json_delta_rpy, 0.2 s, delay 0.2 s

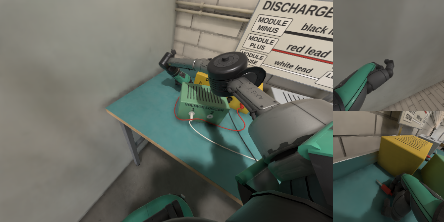R 650 -426 -4, 28 -22 -94, -62 -79 0, 14, tips 18 27 106, 17 67 107, 7 44 75, -10 40 66, -21 39 60. L 330 164 746, 50 -70 51, -80 -60 -3, 0, tips 53 -88 73, 17 -80 125, 4 -87 125, -13 -88 121, -28 -92 108. Base. Head -26 38. Camera 150 -37 403, 60 -34 -73, -43 -90 7

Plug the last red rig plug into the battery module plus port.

{"right": {"position": {"x": 0.0, "y": -0.4, "z": 0.9}, "rotation": {"roll": 0.2, "pitch": 0.2, "yaw": -0.8}, "grip": 0.16}}
